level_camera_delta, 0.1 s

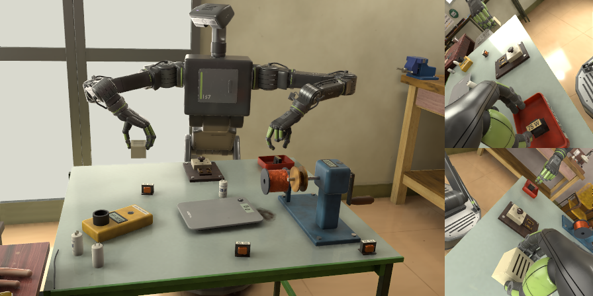R -272 495 1508, 0 100 0, 98 0 22, 44, tips 16 19 124, 22 78 125, 4 78 125, -12 77 122, -28 74 109. L 232 523 1652, 0 100 -1, 94 0 34, 38, tips 15 -20 124, 24 -73 126, 6 -73 125, -10 -42 63, -22 -40 57. Base. Camera 607, 1 31 95, 100 -4 0

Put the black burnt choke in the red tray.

R500500500500500500485t503543483i499475494m501486497r500494499l500500500 L501495500500500500499t500500500i500499500m500500500r500500501l500500502
